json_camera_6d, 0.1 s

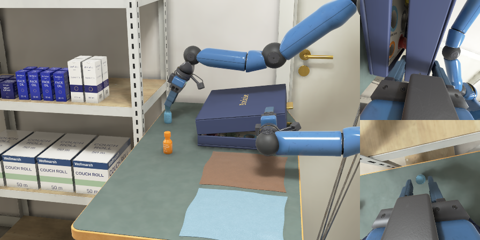R -42 -76 1922, -42 81 40, 23 -33 92, 42. L 320 0 1618, 22 -32 92, -14 -94 -30, 68. Base. Camera 661, -2 -94 -33
{"right": {"position": [-0.042, -0.076, 1.922], "rotation": [-0.878, -0.477, 0.047, 0.229, -0.331, 0.915], "gripper": 0.042}, "left": {"position": [0.320, 0.000, 1.618], "rotation": [-0.965, 0.061, 0.254, -0.138, -0.945, -0.297], "gripper": 0.068}, "base": [0.000, 0.000, 0.000]}

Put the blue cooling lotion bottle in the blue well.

{"right": {"position": [-0.049, -0.065, 1.928], "rotation": [-0.878, -0.476, 0.045, 0.225, -0.327, 0.918], "gripper": 0.042}, "left": {"position": [0.320, -0.001, 1.619], "rotation": [-0.965, 0.059, 0.254, -0.136, -0.944, -0.300], "gripper": 0.068}, "base": [0.000, 0.000, 0.000]}
